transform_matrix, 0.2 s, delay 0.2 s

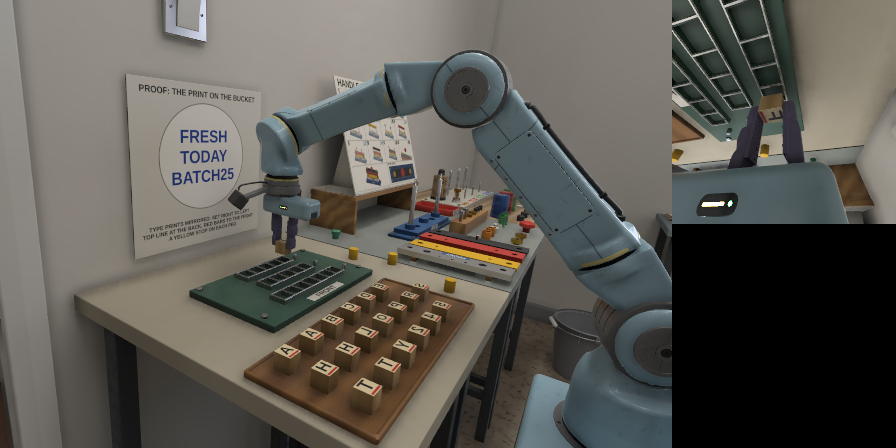R 645 78 58, 0 0 -100, 100 -1 0, 23. Camera 170 663 291, 50 -83 -25, -84 -53 8
matrix: 0.011 1.000 0.002 0.645 1.000 -0.011 0.000 0.078 0.000 0.002 -1.000 0.058; gripper: 0.023

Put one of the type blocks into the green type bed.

matrix: 0.020 1.000 0.002 0.644 1.000 -0.020 0.000 0.078 0.000 0.002 -1.000 0.045; gripper: 0.021
